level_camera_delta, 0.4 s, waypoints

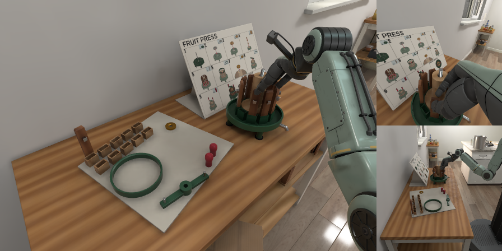R 231 330 620, -44 86 26, 51 0 86, 4, tips 19 40 148, 21 72 149, 8 54 76, -13 50 68. Base. Camera 518, -1 61 79, 100 1 0

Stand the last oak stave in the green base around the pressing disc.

R439468482500491500502t500498500i500502500m500498512r500498511 B500500500
